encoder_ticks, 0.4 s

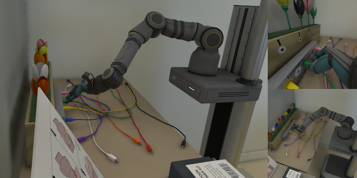R joints 15 76 41 76 56 -64 4, 671 7 35, 72 7 -69, 9 -100 -1, 1, tips 13 30 104, 13 48 105, 5 38 52. Torso joints 588. Base. Camera 740 908 413, -34 -88 -33, -94 33 10
2218,2916,2511,2913,2682,1321,2098,1,13,30,104,13,48,105,5,38,52,588,0,0,2048

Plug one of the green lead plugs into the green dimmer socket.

2210,2926,2511,2889,2686,1326,2087,0,15,43,99,16,33,99,5,38,52,588,0,0,2048
